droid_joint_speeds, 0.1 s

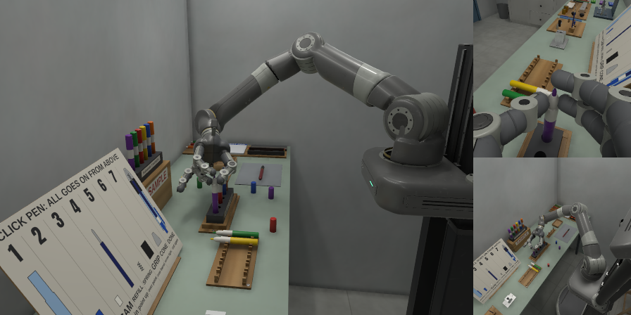R joints 49 64 43 85 -10 96 -69, 573 27 144, -25 90 -37, 96 28 4, 8, tips 0 -15 175, 30 7 175, 0 16 178, -30 95 176. Torso joints 777. Base. Camera 365 950 522, 15 -94 -32, -99 -15 -1

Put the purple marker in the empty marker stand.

[-0.02, 0.00, -0.05, 0.04, 0.04, -0.16, 0.04, 1.00, 0.000, 0.000, 0.000, 0.000, 0.000, 0.000, 0.000, 0.000, 0.000, 0.000, 0.000, 0.000, 0.002, 0.000, 0.000, 0.00]
